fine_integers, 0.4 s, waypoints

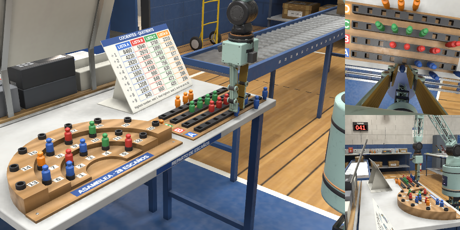R 487 58 895, 0 0 -100, 0 -100 0, 34. Base. Camera -308 1374 1487, 59 -71 -39, -76 -64 0
48744,5771,89503,-31406,-11,65,3362,0,0,0

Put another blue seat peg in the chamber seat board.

48815,5786,89166,-31411,-9,-15,3364,5,8,1
